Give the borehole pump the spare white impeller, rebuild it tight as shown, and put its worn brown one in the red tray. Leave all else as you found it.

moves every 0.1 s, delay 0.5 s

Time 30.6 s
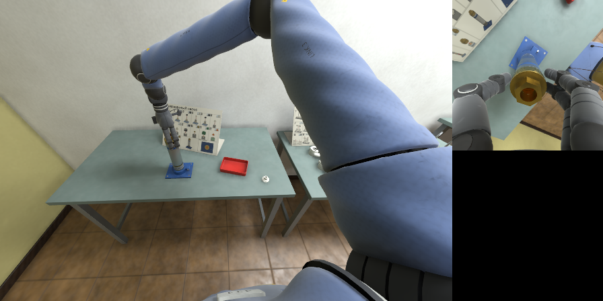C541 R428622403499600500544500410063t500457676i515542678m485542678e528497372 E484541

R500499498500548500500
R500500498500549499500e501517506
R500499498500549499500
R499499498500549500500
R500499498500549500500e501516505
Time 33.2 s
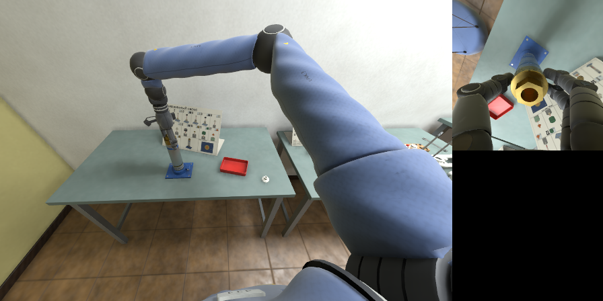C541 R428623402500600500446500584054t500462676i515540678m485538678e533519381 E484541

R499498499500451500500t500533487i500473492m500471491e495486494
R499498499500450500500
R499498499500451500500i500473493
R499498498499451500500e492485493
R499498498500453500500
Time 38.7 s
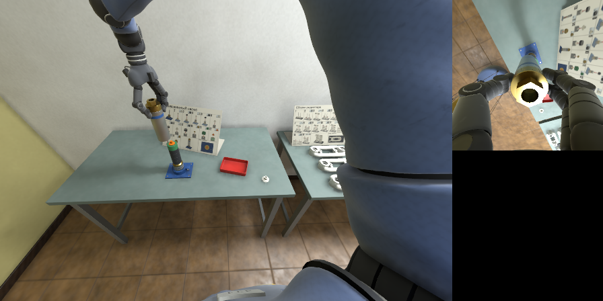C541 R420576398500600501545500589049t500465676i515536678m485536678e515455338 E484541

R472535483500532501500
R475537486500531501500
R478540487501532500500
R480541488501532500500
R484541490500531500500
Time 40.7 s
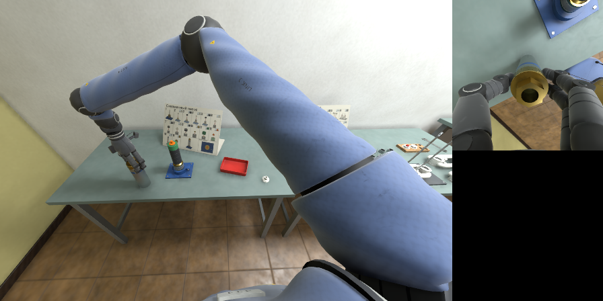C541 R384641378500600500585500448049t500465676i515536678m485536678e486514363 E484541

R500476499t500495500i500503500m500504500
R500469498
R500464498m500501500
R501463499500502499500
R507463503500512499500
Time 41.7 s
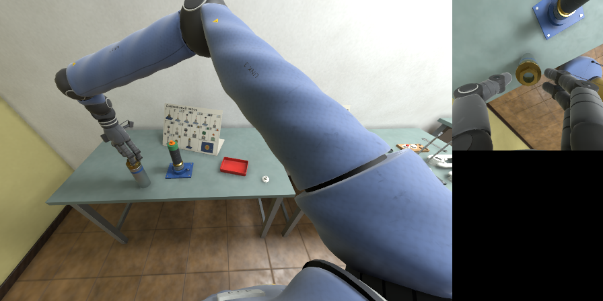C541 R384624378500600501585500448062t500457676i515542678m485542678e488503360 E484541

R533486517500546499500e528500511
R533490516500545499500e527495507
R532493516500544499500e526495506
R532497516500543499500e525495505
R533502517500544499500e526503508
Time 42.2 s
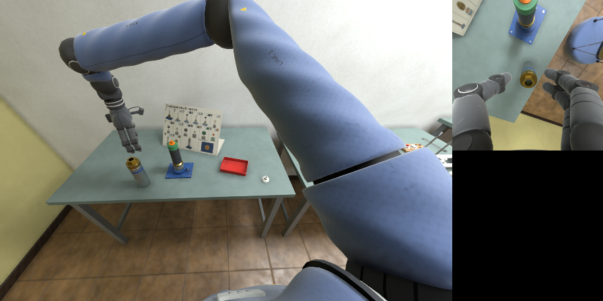C541 R396609385500600500532500405062t500457676i515542678m485542678e503500366 E484541

R533506517500547499500e528514513
R528514515500543500500e523512511
R521522511500535500500e512499502
R512529506501523499500e503500500
R504533501e497513505
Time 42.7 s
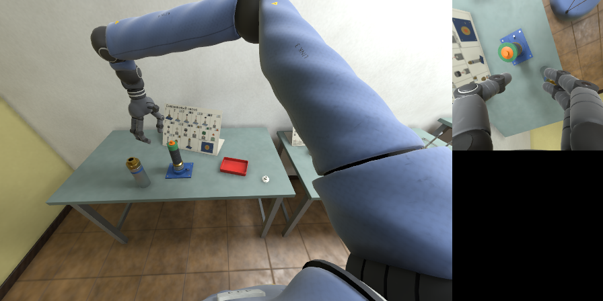C541 R416604396500600500442500418062t500457676i515542678m485542678e524498372 E484541

R500532499500501500500e497520508
R500524499
R500512499
hold
R499498498
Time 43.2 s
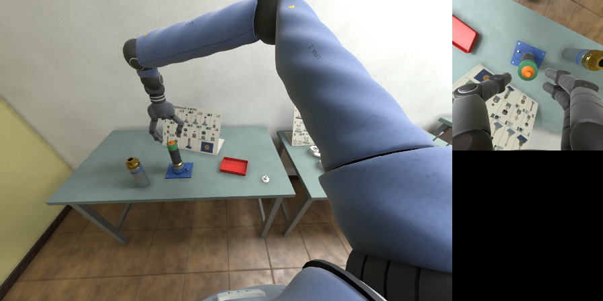C541 R428614403500600500406500467062t500457676i515542678m485542678e530499374 E484541

hold
hold
Ri500499500m500499500
R499500498t500504501i500495500m500495500
hold
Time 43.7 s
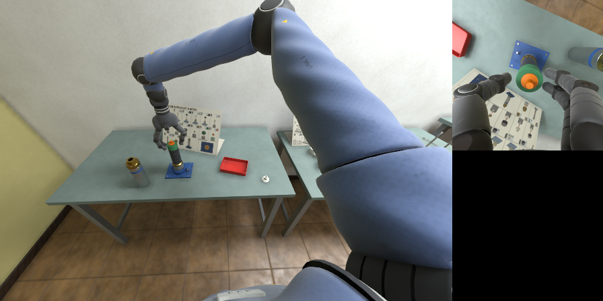C541 R428625403500600500405500468062t500457676i515542678m485542678e530505376 E484541

Rt500505500i500495500m500495500
Rt500505500i500495500m500495500
Rt500506500i500495500m500495500
Rt500505500i500495500m500495500
Rt500505500i500495500m500495500
Rt500501500i500495500m500499500
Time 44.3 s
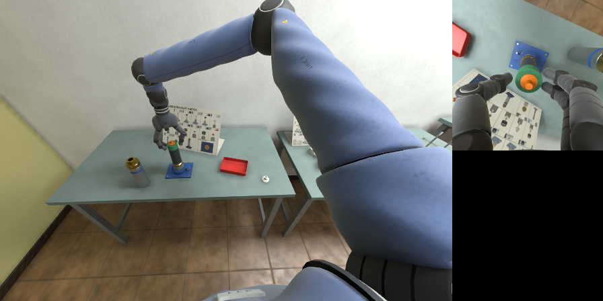C541 R428625403500600500405500468056t500460677i515538678m485539678e530506377 E484541

Rt500506499i500496499m500496499
R499498499t500512497i500493498m500492498
R499488499t500517495i500489497m500488497
R499478500500501500500t500515495i500489497
R499477507500505500500t500516496i500487497m500487497
R498486516500509500500t500515496
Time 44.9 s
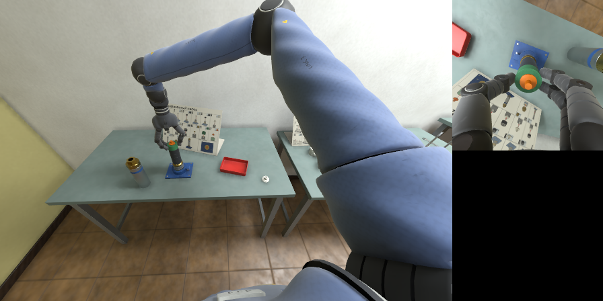C541 R428625403500600500405500468044t500466677i515531679m485533679e530506377 E484541

R496501525500513499500e486509501
R494515531500516499500e480510500
R494525532501517500500e479513501
R495530529501517500500e482523504
R497535526501517500500e485533507
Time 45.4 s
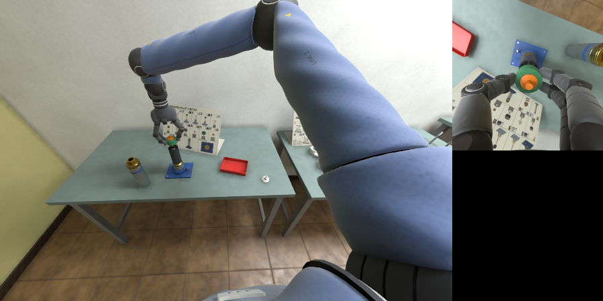C541 R428618406500600500404500473041t500468677i515531678m485532678e530503376 E484541

R498539522501517500500e487539509
R498542518501517500500e488539508
R498543514502517500500e489538507
R498545510502518500500e492541507
R498545507501517500500e492539505
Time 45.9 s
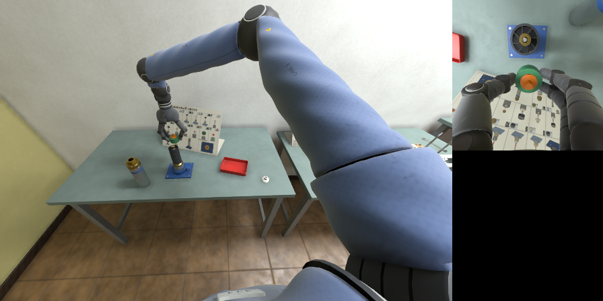C541 R426629422501600499400501503041t500468677i515531678m485532678e522509376 E484541

R499544504501514500500e492539504
R499542502501511500500e495542504
R500533501501506501500
R500525499
R499511499
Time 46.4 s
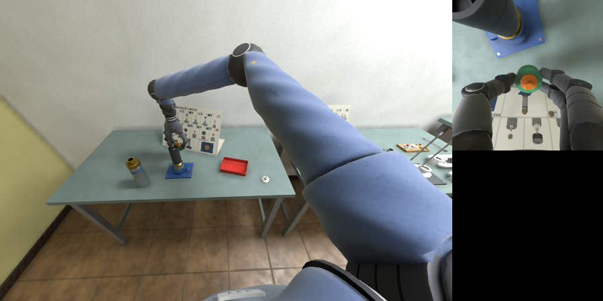C541 R425654431501600499406501535041t500468677i515531678m485532678e516529380 E484541

R499502498501500500500
hold
hold
R500499499
hold
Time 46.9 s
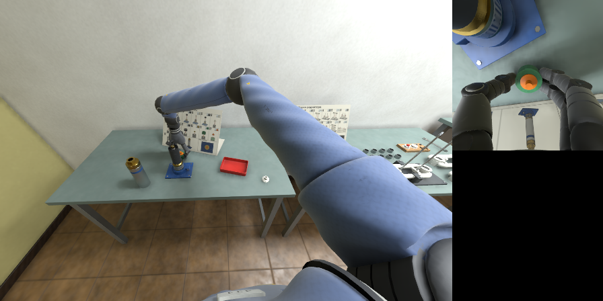C541 R424672432500600499412500547041t500468677i515531678m485532678e514545381 E484541

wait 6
Rt500515496i500488497m500488497
R500499499500499500500t500507498i500494499m500494499
R500500498t500499500i500500501m500500501
R500501498500499499500t500498500i500502500m500502500
R500499498t500497500i500503500m500503500
R499493499t500497500i500504499m500504499
R500483499t500494500i500507500m500507500
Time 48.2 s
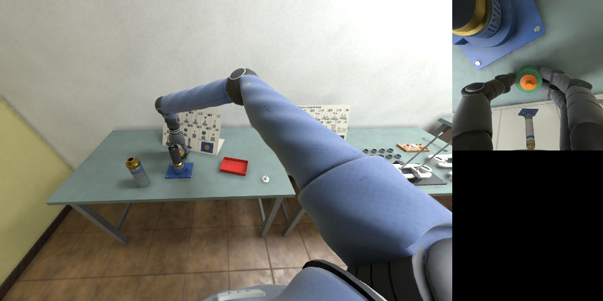C541 R424672432500600500412500547041t500468677i515531678m485532678e514546382 E484541

R500471499m500504500
R499462499i500503500
R499455496500503500500e501475497
R499449495500507500500e502471496
R500446492500511500500e501464494
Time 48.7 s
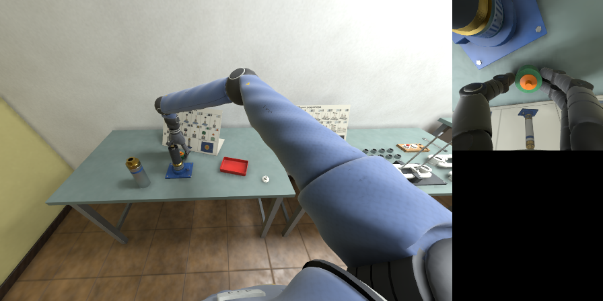C541 R425671432500600500411500546048t500464677i515534678m485535678e514545381 E484541

R501447488499513499500e501463492
R502448483499513499500e502459490
R502451479500513500500e505461490
R503454472500514500500e508461489
R504460465499514499500e510467490
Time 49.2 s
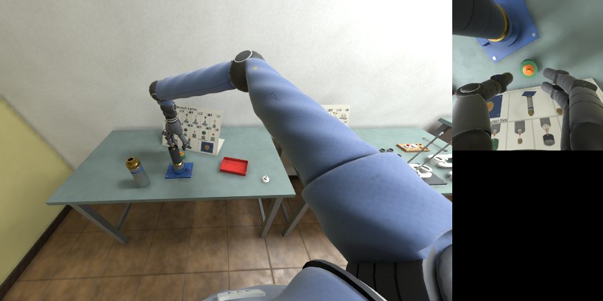C541 R424650431500600501414499550057t500459677i515539678m485539678e518531381 E484541

R504469459499513499500e514479495
R505482456499513500500e516491500
R504499464499511500500
R502512476499508499500
R500514487499505499500
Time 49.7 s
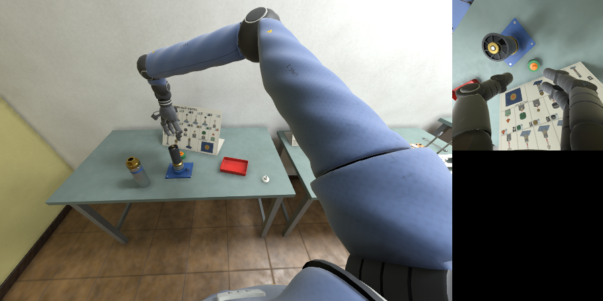C541 R426623422500600501429499570057t500459677i515539678m485539678e523508376 E484541

R499507494
R499501498
hold
R500499498
hold
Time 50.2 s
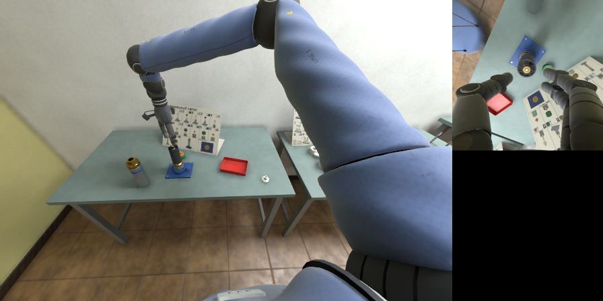C541 R428617403500600501446499584057t500459677i515539678m485539678e530502376 E484541

hold
R499499499
hold
hold
R499500499t500509500i500491500m500491500
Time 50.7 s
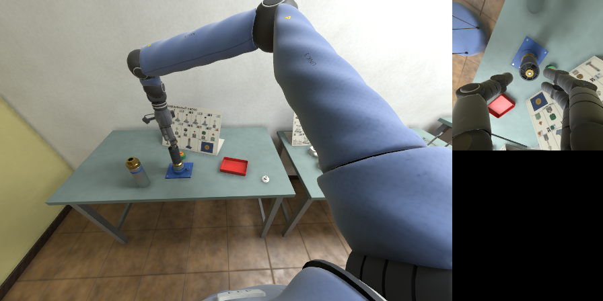C541 R428619402500600500447500585057t500459677i515539678m485539678e531504376 E484541

R499502499t500512500i500488500m500488500
R499503499t500512500i500487500m500487500
R499504499t500512500i500487500m500487500
R499504498t500503499i500497499m500497499
R500504498t500508498i500494498m500494498
R500503499t500501500i500498500m500499500
R499504499t500506499i500494499m500495499
R499504499t500509497i500492498m500492498
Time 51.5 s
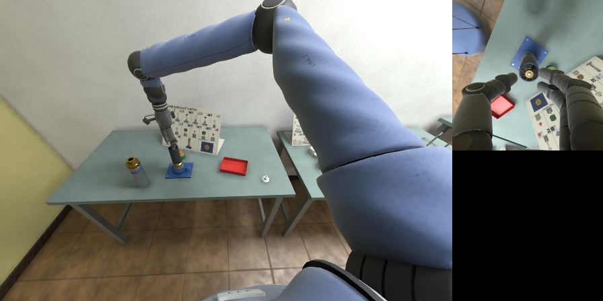C541 R428621402501600500447500585036t500470677i515529678m485529678e531505376 E484541

R499504499t500500501i500500501m500500501
R499504499t500503500i500498500m500498500
R500504498t500495502i500503501m500503501
R500504498t500498501m500501501
R499504499t500497501i500502501
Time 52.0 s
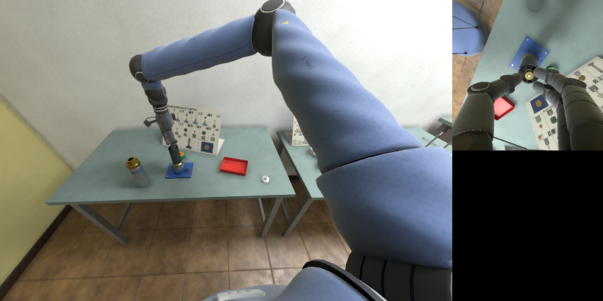C541 R428624402500600500447500585017t500480675i515519677m485520677e530507377 E484541

R499504499
R500499498
hold
R499499499
hold
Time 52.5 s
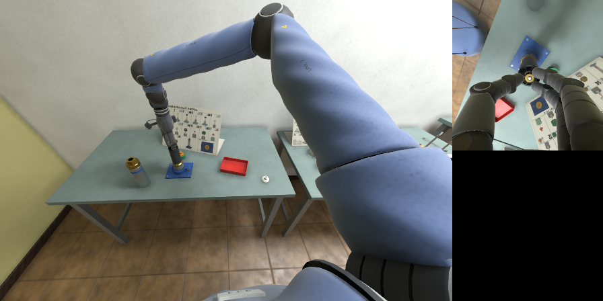C541 R428626402500600500447500585016t500480676i515518677m485519678e530508378 E484541

Ri500501500
Rm500501500
Rt500504500i500497500m500496500
R499499499500499500500t500505500i500496500m500495500
R499499498500498500500t500502500i500496500m500495500
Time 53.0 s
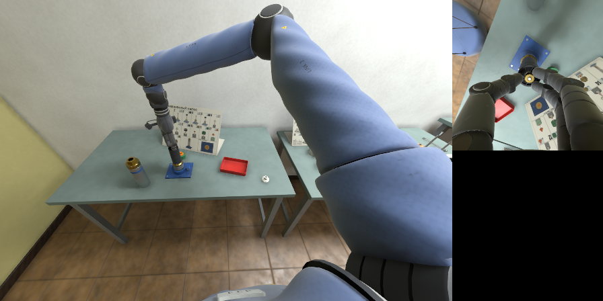C541 R428627402500600500447500585017t500479676i515519678m485519678e530509378 E484541

Rt500498500i500495500m500495500
Rt500498500i500495500m500499500
R500499499t500502499i500500499m500499499
Rt500507498i500498498m500496498
Rt500510497i500495498m500493498
R500499499500497500500t500509497i500494498m500493497
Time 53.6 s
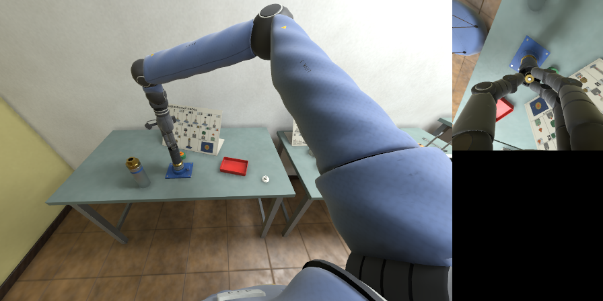C541 R428627402500600500446500584011t500482677i515516678m485515678e530509378 E484541

R500498499500479500500t500504499i500496499m500495499
R500498499500461500500e495489495
R500499500500453500500t500505498i500495498m500496498
R500499500500451500500t500506498m500495498e492484492
R500499500499450500500t500508497i500494498m500494498
R499498500499450500500m500494498e491484491
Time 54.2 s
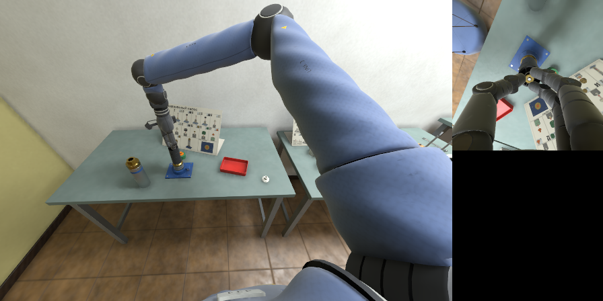C541 R428627402500600500444500583005t500485676i515514677m485512678e531509378 E484541

R499499500500448500500i500494498m500493497
R499499500500448501500t500508497e489483489
R498499500500449501500
R498498499500449500500
R498499499500449500500e485484488
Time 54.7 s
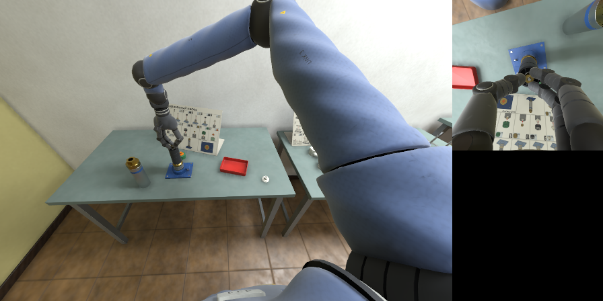C541 R429627403500600500401500513005t500485676i515513677m485512678e528500374 E484541

R498499499500449500500
R498499499500447500500e484484486
R498499498500447501500
R497499498500446501500e483486484
R498499498499446500500
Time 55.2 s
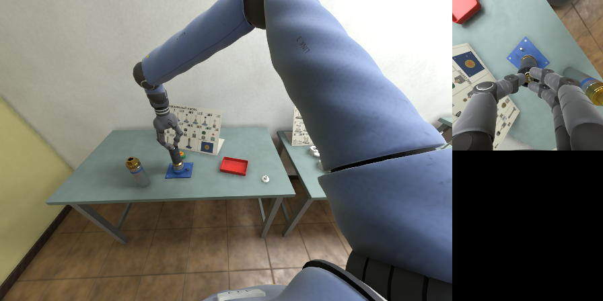C541 R428626403500600500434500424005t500485676i515512677m485511677e522490367 E484541

R497499497500446500500
R498499497500449500500e481488484
R498499497500451500500
R499499497500453500500e491498494
R499499497499452501500e499503501
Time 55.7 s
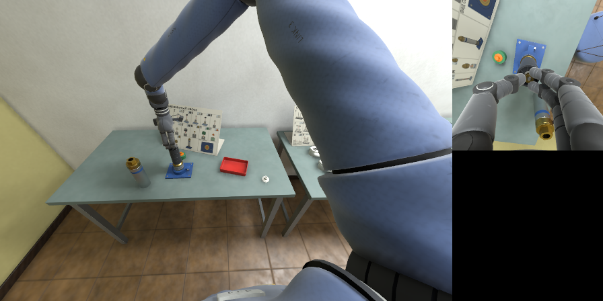C541 R428627404500600500528500404004t500485676i515512677m485511677e514479359 E484541

R500500497499453501500e500504503
R500499497500454500500e499503503
R500499497500454500500e499504503
R500499497500453500500e499504503
R500499497500452500500e499504502
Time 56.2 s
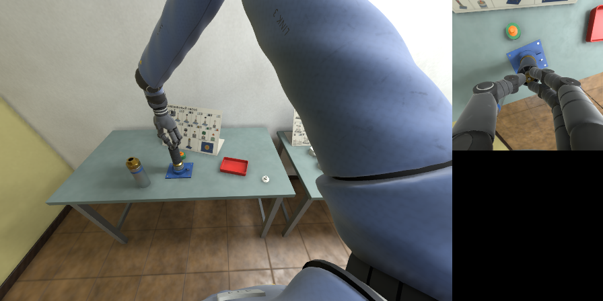C541 R427626403500600500598500478004t500485676i515512677m485511677e506472350 E484541

R500499498500453500500e499504503
R500499498499454500500e499504503
R501499498499453500500e499504503
R500499498500464500500e499504502
R500499499500483500500
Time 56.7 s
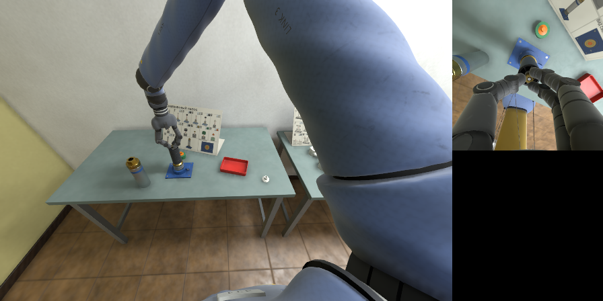C541 R427626402500600500583500555004t500485676i515512677m485511677e506472350 E484541

R500499499500496500500
Rt500506497i500496498m500495498
Rt500505498i500497499m500496499
Rt500503499i500498499m500498499
R499499499500501500500t500501500i500499500m500499500e502507507
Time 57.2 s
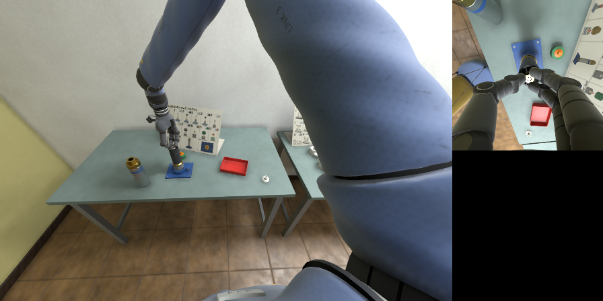C541 R428626402500600500515500599004t500485676i515512677m485512677e507472350 E484541

Rt500499500i500501500m500501500e503508509
Rt500497500i500503500m500503500
R499499498501512500500t500496500i500504500m500504500e506511511
R498498498501531499500
R499497499500543500500t500499500i500502500m500502500
R499498500500544500500
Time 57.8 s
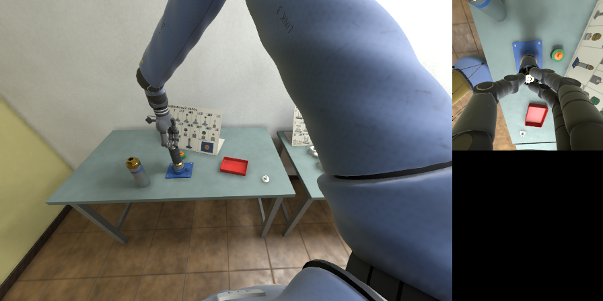C541 R428626402500600500512500599006t500485676i515513677m485513678e507472351 E484541

R499499500500542499500i500501500m500502500
R498499499501543499500t500499500i500501500e504514511
R498498499501548500500i500502500m500502500
R498498499500552500500e509519515
R500500501500552500500
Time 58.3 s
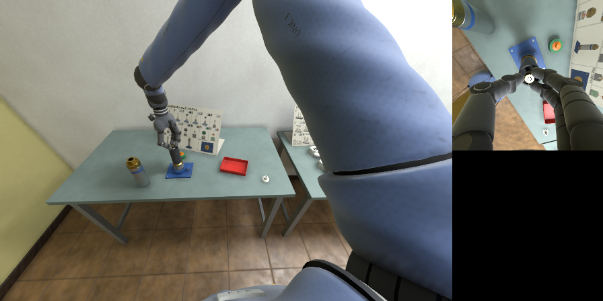C541 R428626402500600500550500587014t500480676i515517677m485516678e513477357 E484541

R499499500501551499500
R500499500500551499500
R499499499500551500500
R500499500501551500500e507521512
R501499499500551499500
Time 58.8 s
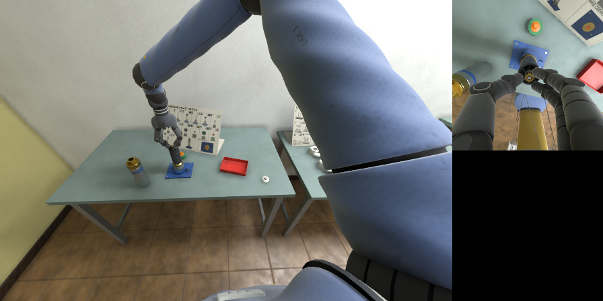C541 R427626403500600500599500516016t500480676i515519677m485519678e519485364 E484541

R501499499500551499500
R501499499500550499500e505520510
R500499499500550499500
R500499499501550500500
R501500498501549500500e504519508
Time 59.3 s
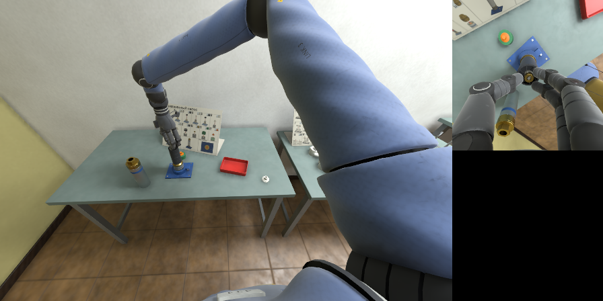C541 R427626403500600500568500427017t500480676i515519677m485519678e525496371 E484541

R501499498500548499500
R500499498500549499500
R499499498500549500500
R500499498500549500500e502515505
R500499497500549499500
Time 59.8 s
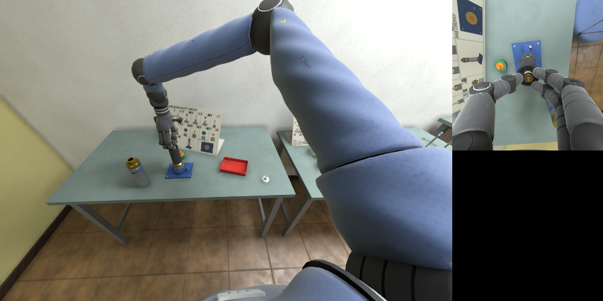C541 R428626403500600500478500402017t500480676i515519677m485519678e530506377 E484541

R500499497501548499500
R499499497501548500500
R499499497500547500500e501514504
R499499497500547500500
R498498498500545500500e498508502
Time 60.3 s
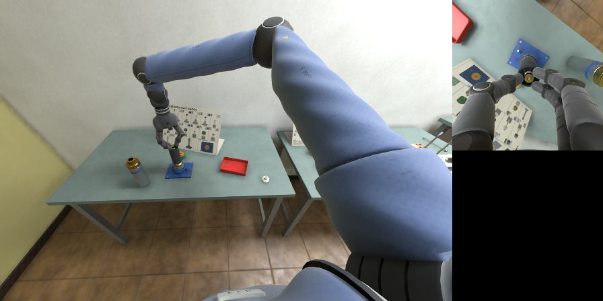C541 R428626403500600500408500460017t500480676i515519677m485519678e533515380 E484541

R499499498500543499500e497506501
R499499498500536499500
R499499498500521500500
hold
hold
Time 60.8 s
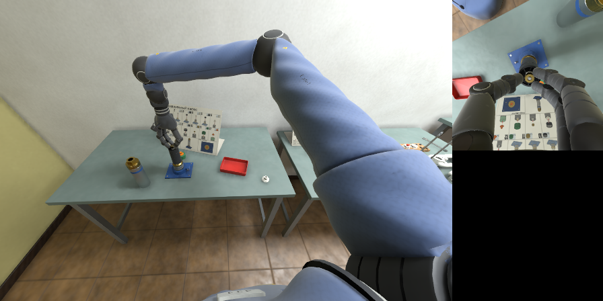C541 R428626402500600500412500548017t500480676i515519677m485519678e534522382 E484541

hold
R499500499501499500500t500504500i500497500m500495500e497494498
R499501499e496493498
R499499499500499500500t500504500i500497500e497497499
Rt500504500i500496500m500495500
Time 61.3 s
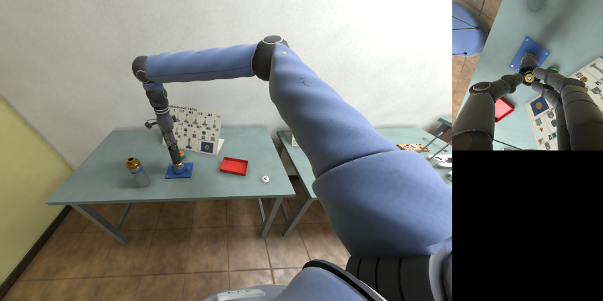C541 R428626402500600499447500585017t500480676i515519677m485519678e534525383 E484541

Rt500504500m500495500
Rt500499500i500496501m500495500
Rt500501499i500501500m500499499
R499500498500497500500t500505498i500499499m500497498e498497499
R500500498500482500500t500508497i500497498m500496498e497487496
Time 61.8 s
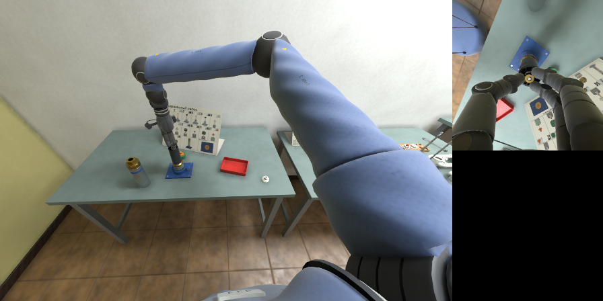C541 R428626402500600500446500584010t500483676i515517677m485515678e533522382 E484541

R500498499500465500500t500506498i500497499
R500498500500456500500
R500499500500453500500t500506498i500496499m500495498e496488496
R499499500500451500500t500507498
R499499500500451500500t500507497i500496498e495486494
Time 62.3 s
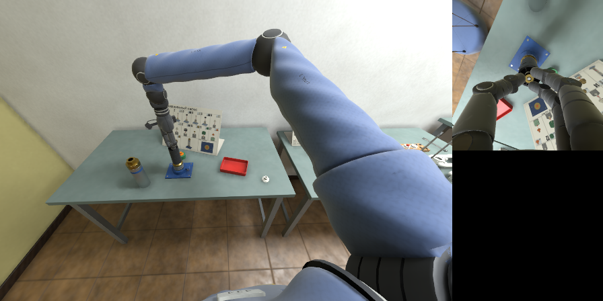C541 R428627402500600500442500581006t500485676i515515678m485512678e533521382 E484541

R499499500500452500500m500495498
R499499500500451500500
R498498500500451500500e495486494
R498499499500453500500
R498498499499457500500
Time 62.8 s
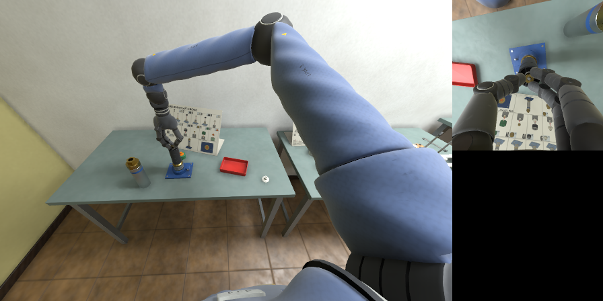C541 R428626403500600500400500509005t500485676i515514677m485512678e531512379 E484541

R498498499499459500500
R498499499500456501500
R498499498500452501500
R498499498500449500500
R498499498500449500500e487483489
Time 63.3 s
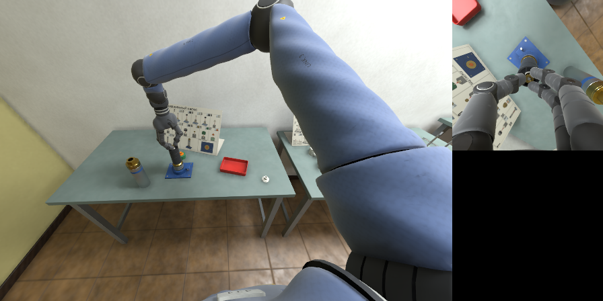C541 R428626403501600500431501427005t500485676i515513677m485512678e528504376 E484541

R498499498500449500500
R498498497500448500500
R498499497500449500500e488485488
R499499497499448500500
R499499497499446500500e485483485
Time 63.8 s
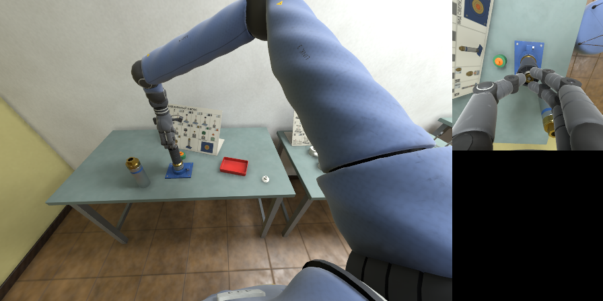C541 R427626403500600500514500401005t500485676i515513677m485512678e525496372 E484541

R499499497500447501500
R499499497500447501500
R500499497500446500500
R500499497500446500500e480485482
R500499498500449500500
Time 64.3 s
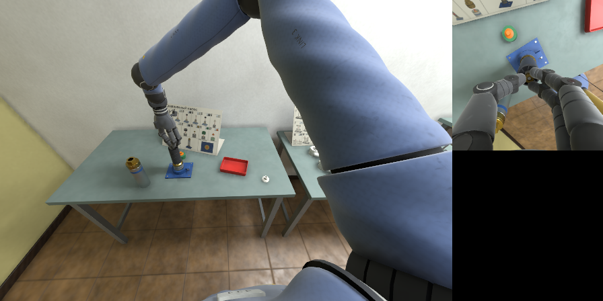C541 R427626403501600500591499458005t500485676i515513677m485512678e519486364 E484541

R501499498500451500500
R501499498499452500500e490496492
R501499499499453500500e497501499
R501499499500457500500e500503503
R500499499500473500500
